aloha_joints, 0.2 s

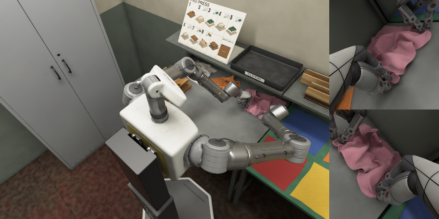R joints 58 42 -86 76 45 -29 47, 755 -192 797, 0 0 -100, 91 41 1, 0, tips 17 40 135, 26 52 135, 9 52 136, -11 45 63. L joints 77 21 -117 67 39 -24 86, 748 -11 797, 0 0 -100, -90 44 0, 0, tips 17 -41 136, 26 -56 136, 4 -53 136, -11 -44 63. Torso joints 786. Base. Camera -249 -466 2050, 38 53 -76, 70 -70 -14
[1.351, 0.364, -2.035, 1.170, 0.673, -0.420, 1.502, 0.00, 0.017, -0.041, 0.136, 0.026, -0.056, 0.136, 0.004, -0.053, 0.136, -0.011, -0.044, 0.063, 1.014, 0.738, -1.500, 1.321, 0.778, -0.509, 0.828, 0.00, 0.017, 0.040, 0.135, 0.026, 0.052, 0.135, 0.009, 0.052, 0.136, -0.011, 0.045, 0.063, 0.786, 0.000, 0.000, 0.000]

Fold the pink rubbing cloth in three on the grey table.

[1.354, 0.385, -2.020, 1.220, 0.643, -0.450, 1.522, 0.00, 0.020, -0.067, 0.126, 0.023, -0.044, 0.131, 0.005, -0.042, 0.130, -0.010, -0.044, 0.062, 1.004, 0.761, -1.488, 1.368, 0.749, -0.531, 0.851, 0.00, 0.020, 0.064, 0.126, 0.022, 0.042, 0.131, 0.006, 0.042, 0.130, -0.011, 0.045, 0.061, 0.786, 0.000, 0.000, 0.000]
